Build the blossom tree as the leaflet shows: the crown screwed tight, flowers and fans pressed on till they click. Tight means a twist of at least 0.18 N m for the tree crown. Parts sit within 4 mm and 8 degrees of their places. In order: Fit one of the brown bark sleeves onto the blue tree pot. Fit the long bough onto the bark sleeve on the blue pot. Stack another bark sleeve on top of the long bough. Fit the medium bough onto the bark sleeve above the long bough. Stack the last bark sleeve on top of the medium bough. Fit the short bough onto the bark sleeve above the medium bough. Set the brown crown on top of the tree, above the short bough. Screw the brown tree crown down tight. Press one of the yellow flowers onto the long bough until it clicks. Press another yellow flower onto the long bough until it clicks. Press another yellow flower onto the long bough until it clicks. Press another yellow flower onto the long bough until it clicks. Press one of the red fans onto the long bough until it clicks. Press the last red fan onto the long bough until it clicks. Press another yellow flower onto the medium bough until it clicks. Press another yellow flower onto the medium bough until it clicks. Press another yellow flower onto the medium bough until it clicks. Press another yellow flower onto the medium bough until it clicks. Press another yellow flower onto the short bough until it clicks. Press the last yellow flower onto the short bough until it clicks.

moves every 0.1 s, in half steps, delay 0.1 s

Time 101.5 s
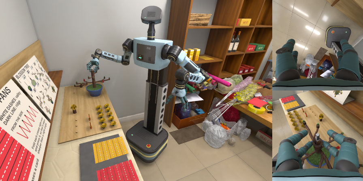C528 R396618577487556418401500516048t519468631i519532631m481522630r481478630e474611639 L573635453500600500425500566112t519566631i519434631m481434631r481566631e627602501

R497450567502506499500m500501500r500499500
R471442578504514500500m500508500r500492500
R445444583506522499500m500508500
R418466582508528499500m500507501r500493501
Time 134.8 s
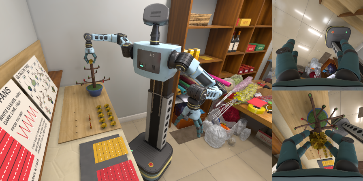C528 R396598577500600500599500516037t518473631i519527631m481527631r481473631e468550602 L574635397500600500424500565112t519566631i519434631m481434631r481566631e629602446

hold
hold
R500500500500502500500t500505500i500495500m500495500r500505500
R500500500500504500500
Rt500505500m500495500r500505500
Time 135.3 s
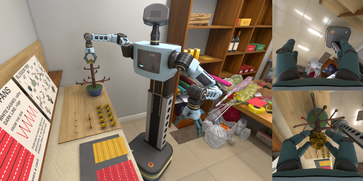C528 R396598577500600500598500520035t518474631i519526631m481526631r481474631e468550602 L574635397500600500424500565112t519566631i519434631m481434631r481566631e629602446

R502498499500510500500t500505500i500495500m500495500r500505500
R502498499500544500500t500505500i500495500m500499500r500505500
R502498499500584500500t501500500r500500499
R502500499500614500500t500504498i500494498m500491497r500507497e502492499
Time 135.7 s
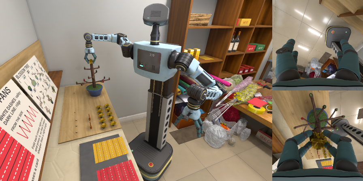C528 R396598577500600500599500512025t518480631i519521631m481523632r481478632e468550602 L574635397500600500424500565112t519566631i519434631m481434631r481566631e629602446

R502500499500628500500t500509497i500487495m500483494r500514495
R499500498500634500500t500513495i500481492m500477491r500521492
R499498498500636500500t500511496m500478492r500520493
R499498498500636500500
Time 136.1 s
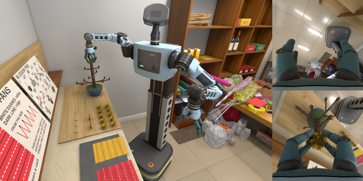C528 R396598577500600500584500446019t519483630i519519630m481522631r481480630e468548602 L574635397500600500424500565112t519566631i519434631m481434631r481566631e629602446

R497498499500636500500t499508497e499492498
R497500499500636500500
R498500501500638500500
R498500501500638500500
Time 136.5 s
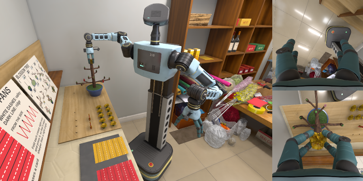C528 R396598577500600500522500402018t519484629i519518630m481522631r481480630e468546601 L574635397500600500424500565112t519566631i519434631m481434631r481566631e629602446

R496500502500636500500
R496498502498636501500
R497500503498636501500
R497500503498636501500
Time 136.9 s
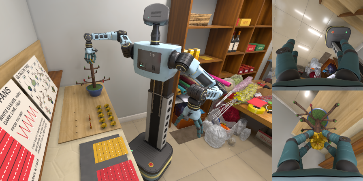C528 R396598577500600500446500416018t519484629i519518630m481521631r481480630e469543600 L574635397500600500424500565112t519566631i519434631m481434631r481566631e629602446

R499500503500636500500
R499500503500636500500
R500500504500636500500
R500500504500636500500
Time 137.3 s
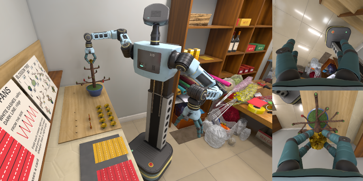C528 R396598576500600500402500478018t519484630i519518630m481521631r481480631e469539599 L574635397500600500424500565112t519566631i519434631m481434631r481566631e629602446

R500498504500638500500
R500500504500638500500
R502500504500636500500
R502498504501636502500
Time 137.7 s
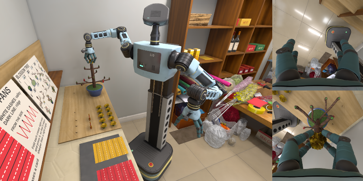C528 R396598577500600500416500554018t519483630i519518630m481521631r481479631e468535598 L574635397500600500424500565112t519566631i519434631m481434631r481566631e629602446

R502498504501636502500
R503498503501636502500
R503500503500630500500
R503500503500594500500
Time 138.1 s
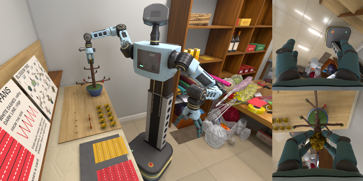C528 R395598577500600500478500598018t519483630i519518630m481521631r481479631e469530595 L574635397500600500424500565112t519566631i519434631m481434631r481566631e629602446

hold
hold
hold
hold
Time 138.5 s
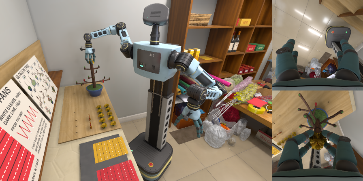C528 R396598577500600500519500598018t519483630i519518630m481521631r481479631e469528594 L574635397500600500424500565112t519566631i519434631m481434631r481566631e629602446

hold
Rt500504499i500492497m500489497r500510497
R503498501500490500500t500499500i500499500m500499500r500499500
R503498501500456500500t500498500i500502500m500502500r500498500
R503500501500414500500t500496500i500504500m500504500r500496500
R504500500501384502500t500496500i500505500m500505500r500497500
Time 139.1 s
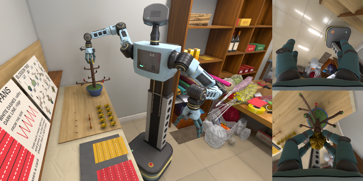C528 R396598577500600500513500599021t519482630i519519631m481522631r481477631e469528594 L574635397500600500424500565112t519566631i519434631m481434631r481566631e629602446

R504500500501370502500r500497500
R502498499501366502500t499498500i500502500m500501500r500499500
R502498499500364500500t499499500
R500500500500362500500
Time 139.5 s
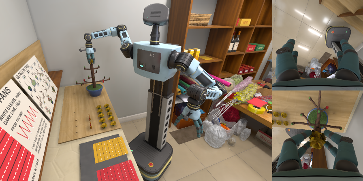C528 R396598577499600500446500584030t519478630i519523631m481526631r481474631e469533597 L574635397500600500424500565112t519566631i519434631m481434631r481566631e629602446

R500500500500364500500r500501500
R500500500500364500500
R502500499500364500500
R502500499500364500500
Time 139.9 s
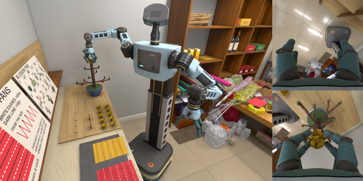C528 R396598577499600500402500521030t518477630i519523630m481526631r481474631e469537599 L574635397500600500424500565112t519566631i519434631m481434631r481566631e629602446

R500500500500364500500t501501500
R500498500500364500500
R500498500502364499500t500499500i500501500
R500500500501364502500t500499500
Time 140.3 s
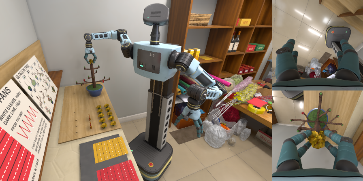C528 R396598577500600499416499446030t519477630i519524630m481526631r481475631e469541600 L574635397500600500424500565112t519566631i519434631m481434631r481566631e629602446

R502500499501364502500
R502500499500364500500
R502500499502364499500t500499501i500501500r500499500e495522504
R500500500502364499500t500498501
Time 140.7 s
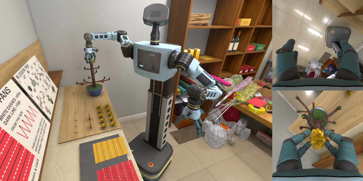C528 R396598577499600499479499402032t519476630i519524631m481526631r481475631e469544601 L574635397500600500424500565112t519566631i519434631m481434631r481566631e629602446

R500500500500364500500i500501500
R500498500500364500500t500498500i500501500m500501500
R502498499500364500500
R502498499501364502500
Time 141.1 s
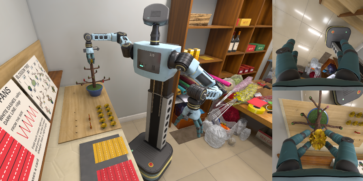C528 R396598577500600500554500416035t519474631i519525631m481526631r481474631e468547601 L574635397500600500424500565112t519566631i519434631m481434631r481566631e629602446

R502500499501364502500
R502500499500364500500
R502500499500370500500
R502500499500408500500
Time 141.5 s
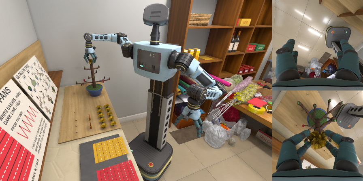C528 R396598577500600500598500479036t519473631i519526631m481527631r481474631e468549602 L574635397500600500424500565112t519566631i519434631m481434631r481566631e629602446

R500500500500450500500
hold
hold
R502498499
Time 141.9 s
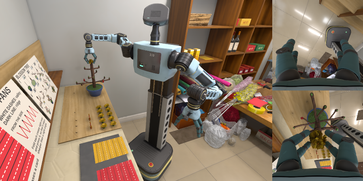C528 R396598577500600500598500519036t519473631i519526631m481527631r481474631e468550602 L574635397500600500424500565112t519566631i519434631m481434631r481566631e629602446

hold
Rt500504500i500496500m500495500r500505500
hold
R500500500500502500500t500504500m500495500
R500500500500504500500t500504500i500496500m500495500r500505500
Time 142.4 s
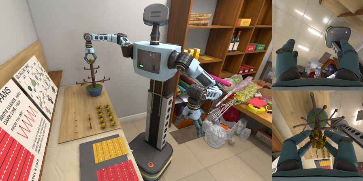C528 R396598577500600500598500519030t519477631i519523631m481523631r481477631e468550602 L574635397500600500424500565112t519566631i519434631m481434631r481566631e629602446

R500500500500526500500t500504501i500496501m500499500r500499500e501508502
R502500499500566500500t500504501m500500499r500499500
R500500500500602500500t500501500i500498500m500495499r500504499
R500500500500626500500t500505497i500491496m500486496r500514496
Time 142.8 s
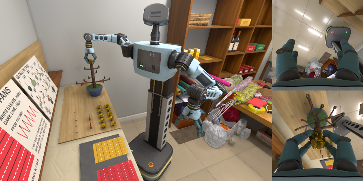C528 R396598577500600500600500498023t519480632i519520631m481523631r481477631e468551602 L574635397500600500424500565112t519566631i519434631m481434631r481566631e629602446

R500498500500634500500t500510495i500484493m500479493r500521493
R502498499500638500500t500511495i500482492m500478492r500521492
R500498500500640500500t499509497i500483493
R500498500500640500500
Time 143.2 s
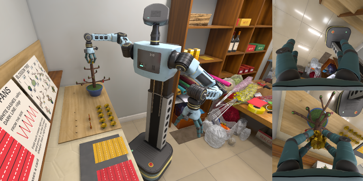C528 R396598577500600500571500430019t519483629i519518630m481521631r481480631e468548602 L574635397500600500424500565112t519566631i519434631m481434631r481566631e629602446

R499498498500640500500t499507498
R500498500500638500500e498488496
R498498501500638500500
R498498501500638500500
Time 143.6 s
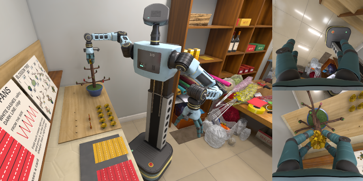C528 R396598577500600500499500400019t519483630i519518630m481521631r481480631e469545601 L574635397500600500424500565112t519566631i519434631m481434631r481566631e629602446

R498498501500640500500
R498498501500640500500
R498498501500640500500
R499498503500638500500
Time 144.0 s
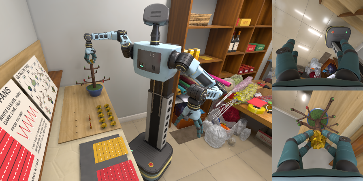C528 R396598577500600500427500431019t519483630i519518630m481520631r481480631e469543600 L574635397500600500424500565112t519566631i519434631m481434631r481566631e629602446

R499498503498638501500
R499498503498638501500
R499498503500640500500
R500498504500640500500e501480493
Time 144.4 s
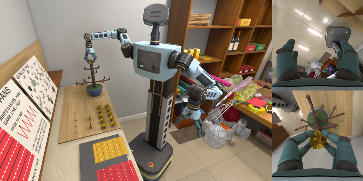C528 R396598577500600500400500504019t519483630i519518630m481520631r481480631e469539599 L574635397500600500424500565112t519566631i519434631m481434631r481566631e629602446

R500498504500640500500
R502498504501638502500
R502498504501638502500
R502498504500640500500
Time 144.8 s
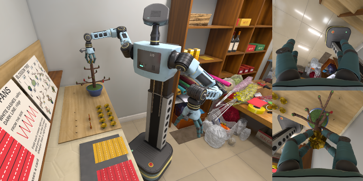C528 R396599577500600500433500574019t519483630i519518630m481520631r481480631e469535598 L574635397500600500424500565112t519566631i519434631m481434631r481566631e629602446

R502498504500640500500
R502498504500640500500
R503498501500638500500
R503498501500638500500
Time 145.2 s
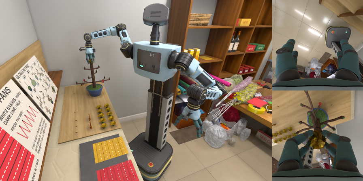C528 R396599577500600500507500600019t519483630i519518630m481520631r481480631e469530595 L574635397500600500424500565112t519566631i519434631m481434631r481566631e629602446

R503498501500638500500
R503498501500640500500
R503498501502616499500
R503498501502572499500
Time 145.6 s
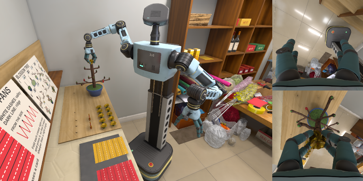C528 R396599577500600499576501565019t519483630i519518630m481520631r481480631e468524592 L574635397500600500424500565112t519566631i519434631m481434631r481566631e629602446

R502498499502532499500
hold
hold
hold
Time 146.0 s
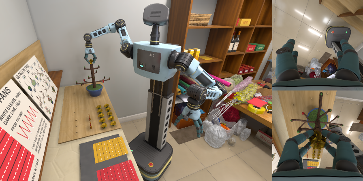C528 R396599577500600500589500546019t519483630i519518630m481520631r481480631e468522590 L574635397500600500424500565112t519566631i519434631m481434631r481566631e629602446

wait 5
Rt500504499i500492497m500490497r500510497
R502498499500492500500t500499500i500499500m500499500r500499500
R502498499500454500500t500498500i500502500m500502500r500498500
R502498499500414500500t500496500i500504500m500504500r500496500
R502498499500380500500t500494501i500506500m500506500r500495500
R502500499500368500500t499493501i500507500m500506500
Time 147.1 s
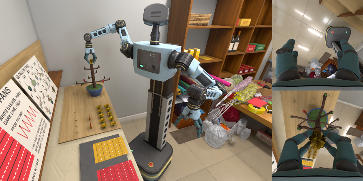C528 R396598577500600500577500563024t519480630i519520631m481522631r481477631e468523591 L574635397500600500424500565112t519566631i519434631m481434631r481566631e629602446

R502500499500362500500t499493501i500505501m500503500r500498500
R502500499500362500500t499497501
R500500500500362500500i500501500m500499500
R500500500500362500500t500501500
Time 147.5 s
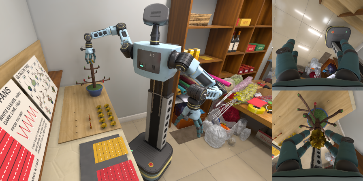C528 R396598577500600500511500599038t518473631i519527631m481527631r481473631e469529595 L574635397500600500424500565112t519566631i519434631m481434631r481566631e629602446

R500498500500362500500
R502498499500360500500
R502498499500360500500
R502500499500360500500
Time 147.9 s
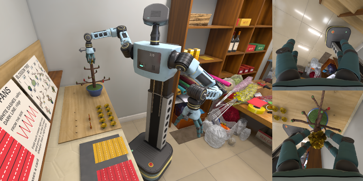C528 R396598577500600500436500577037t518474631i519527631m481527631r481473631e469534597 L574635397500600500424500565112t519566631i519434631m481434631r481566631e629602446

R502500499500362500500
R500500500500362500500
R500500500500362500500
R500500500500362500500
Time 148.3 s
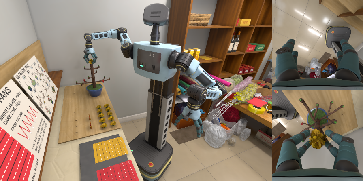C528 R396598577500600500400500508037t518474631i519527631m481526631r481473631e469539599 L574635397500600500424500565112t519566631i519434631m481434631r481566631e629602446

R502500499500362500500
R502498499500362500500
R500498500500360500500
R500498500500360500500
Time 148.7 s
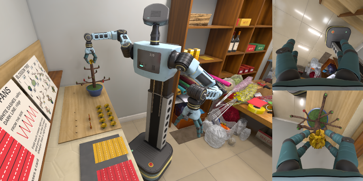C528 R396598577500600500425499434037t518474631i519527631m481526631r481473631e469542600 L574635397500600500424500565112t519566631i519434631m481434631r481566631e629602446

R500500500502360499500
R502500499500362500500
R502500499500362500500
R502500499500362500500e498524505
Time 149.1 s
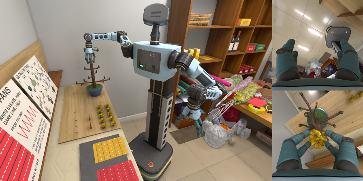C528 R396598577500600500495500400037t518474631i519527631m481526631r481473631e468545601 L574635397500600500424500565112t519566631i519434631m481434631r481566631e629602446

R500500500501362502500
R500498500501362502500
R501500497501362502500
R502500499500360500500
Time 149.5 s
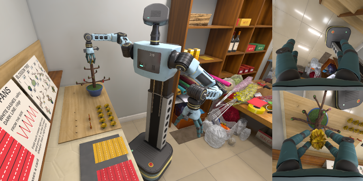C528 R396598577500600499568500427037t518474631i519527631m481526631r481473631e468549602 L574635397500600500424500565112t519566631i519434631m481434631r481566631e629602446

R502500499500360500500
R502498499500368500500
R500498500501406502500
hold
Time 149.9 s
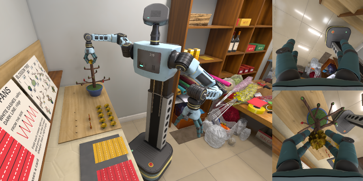C528 R396598577500600499600500497037t518474631i519527631m481526631r481473631e468550602 L574635397500600500424500565112t519566631i519434631m481434631r481566631e629602446

hold
R502500499500496500500
hold
hold
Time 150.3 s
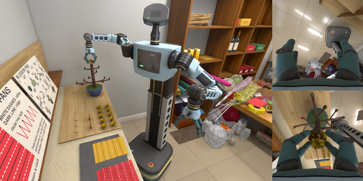C528 R396598577500600500598500520037t518474631i519527631m481526631r481473631e468551602 L574635397500600500424500565112t519566631i519434631m481434631r481566631e629602446

hold
Rt500505500i500496500m500495500r500505500
R502498499500502500500
R502498499500504500500t500505500i500496500m500495500r500505500
R500498500500510500500t500505500i500496500m500495500r500505500
R500500500500544500500t500501500i500496501m500499500r500505500
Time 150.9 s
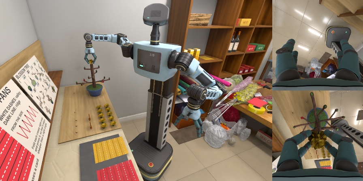C528 R396598577500600500598500519029t518478631i519523631m481523631r481478631e468551602 L574635397500600500424500565112t519566631i519434631m481434631r481566631e629602446

R500500500500584500500i500496501r500501500e500500500
R502500499500618500500t500503499i500498500m500495499r500503499
R502500499500632500500t500509497i500491496m500487496r500510496
R500500500500638500500t500514495i500484493m500480493r500518493
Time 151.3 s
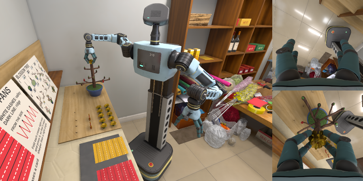C528 R396598577500600500598500481026t518479631i519521632m481522632r481479631e468550602 L574635397500600500424500565112t519566631i519434631m481434631r481566631e629602446

R500500500500638500500t500514495i500482493m500479492r500520492
R502498499500638500500i500482493
R502498499500638500500
R502498499500640500500t500511496
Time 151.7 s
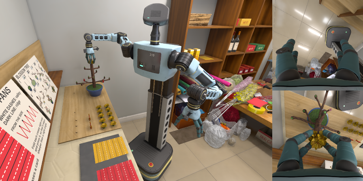C528 R396599577500600500555500417021t519482630i519519630m481520631r481482630e468548601 L574635397500600500424500565112t519566631i519434631m481434631r481566631e629602446

R502498499499640498500
R500498500500640500500e501488497
R500498500500638500500
R500498500500638500500
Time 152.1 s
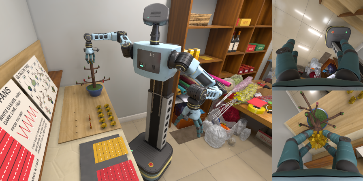C528 R396599577500600500479500402021t519482630i519519630m481519631r481482630e468545601 L574635397500600500424500565112t519566631i519434631m481434631r481566631e629602446

R500500500500638500500
R500500500500640500500
R500498500500640500500
R500498500498640501500
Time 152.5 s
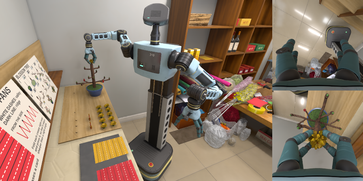C528 R396599577500600500415500447021t519482630i519519630m481519631r481482630e468542600 L574635397500600500424500565112t519566631i519434631m481434631r481566631e629602446

R500498500498638501500
R500500500500638500500
R500500500500638500500
R500500500500640500500
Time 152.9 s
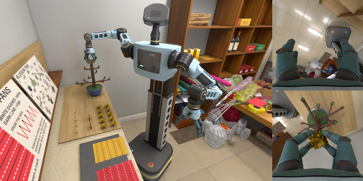C528 R396599577500600500403500524020t519482630i519519630m481519631r481481631e469538599 L574635397500600500424500565112t519566631i519434631m481434631r481566631e629602446

R501500502500640500500e503480492
R501498502500638500500
R501498502500638500500
R501498502500638500500
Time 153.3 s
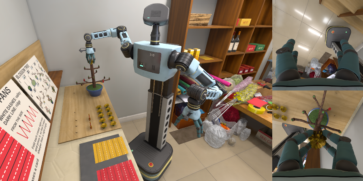C528 R396599577500600500450500586020t519482630i519519630m481519631r481481631e469534597 L574635397500600500424500565112t519566631i519434631m481434631r481566631e629602446

R500500500500640500500
R501498502500640500500
R501498502500640500500
R501500502502638499500
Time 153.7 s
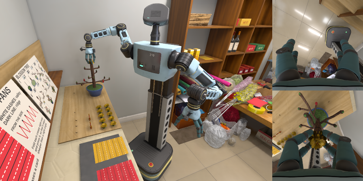C528 R396599577500600499527501596020t519482630i519519630m481519631r481481631e469529595 L574635397500600500424500565112t519566631i519434631m481434631r481566631e629602446

R500500500502630499500
R501498502500594500500
R501498502500552500500t499510497i501482493m501481492r501519493
hold
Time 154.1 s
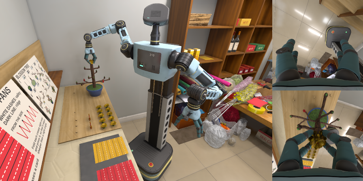C528 R396599577500600500585500553020t519482630i519519630m481519631r481482631e468523591 L574635397500600500424500565112t519566631i519434631m481434631r481566631e629602446

hold
Ri501482493m501481492r501519493
Ri501482493m501481492r501519493
Rt499505499i501491497m501490497r501510497
R503500501500498500500t500500499i500501500m500501500r500500499
R503500501500476500500t500498500i500502500m500502500r500498500
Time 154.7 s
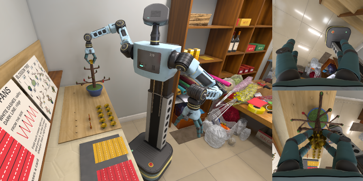C528 R396599577500600500589500546021t519482631i519519630m481520631r481481631e468523591 L574635397500600500424500565112t519566631i519434631m481434631r481566631e629602446

R502500499500436500500t500496500i500504500m500504500r500496500
R500500500500398500500t500494501i500506500m500506500r500494500
R500500500500376500500t499493501i500506500m500506500r500494500
R501500502501368502500i500504501r500496500
